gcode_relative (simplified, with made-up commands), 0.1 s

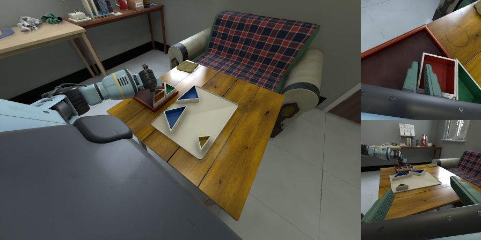R 469 -281 897, 36 93 -7, 91 -33 27, 110. L 604 588 666, 49 49 -72, 73 -69 2, 14. Base. Head 40 52. Camera 218 48 1144, 47 40 -79, 64 -77 0

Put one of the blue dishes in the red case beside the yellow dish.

T2 G91 G1 X0.5 Y0.3 Z7.8
